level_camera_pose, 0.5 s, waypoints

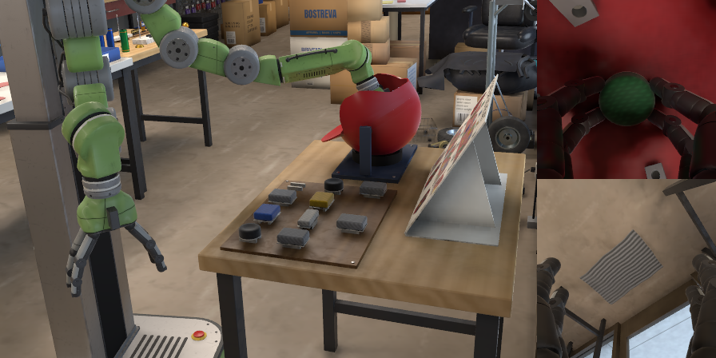R -291 534 969, 0 100 0, 88 0 47, 126, tips 18 -74 147, 18 74 147, -18 74 147, -18 -74 147. L 312 567 1705, 39 90 -20, -15 28 95, 43, tips 20 30 145, 18 -29 146, -18 -30 146, -18 31 146. Base. Camera 629, -2 36 93, 100 6 0
R427633492500600500588500547126t500500500i500500500m500500500r500500500 L578642676539590480485528595043t500500500i500500500m500500500r500500500 B500500500

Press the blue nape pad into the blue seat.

L567623681538590479487528595065t499513501i500487500m500488500r500512500
